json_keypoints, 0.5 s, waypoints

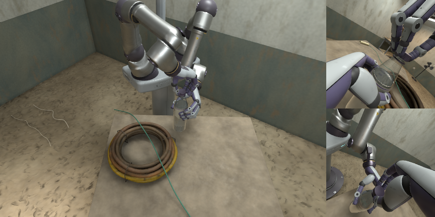R 474 -238 234, -2 0 -100, 3 100 0, 24, tips 16 31 136, 24 72 138, 5 72 138, -13 68 134. L 479 -252 128, 1 -94 -33, -100 -1 -1, 42, tips 17 -18 136, 25 -75 138, 5 -78 138, -15 -82 133. Camera 1031 -720 842, -59 41 -70, 57 82 0
{"right": {"points": [475.9, -237.7, 353.9, 473.4, -259.8, 234.0, 474.7, -215.4, 234.0], "thumb": [16.4, 31.3, 136.5], "index": [24.3, 72.3, 138.0], "middle": [5.5, 72.3, 137.9], "ring": [-13.3, 67.6, 134.0]}, "left": {"points": [478.1, -138.6, 168.3, 447.9, -251.9, 128.0, 510.4, -251.6, 128.7], "thumb": [17.1, -17.7, 136.3], "index": [24.7, -75.5, 137.6], "middle": [5.5, -78.0, 137.7], "ring": [-14.5, -81.7, 133.4]}}

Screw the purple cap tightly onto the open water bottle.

{"right": {"points": [476.1, -238.1, 351.7, 461.5, -247.6, 232.0, 485.3, -229.9, 231.4], "thumb": [19.2, 49.2, 131.4], "index": [23.4, 61.0, 133.9], "middle": [5.5, 64.7, 134.8], "ring": [-13.3, 67.5, 134.0]}, "left": {"points": [477.6, -138.4, 166.3, 454.8, -251.6, 126.2, 502.3, -251.3, 126.6], "thumb": [17.0, -49.6, 128.4], "index": [23.6, -57.4, 132.5], "middle": [5.5, -67.3, 134.3], "ring": [-14.6, -77.0, 132.6]}}
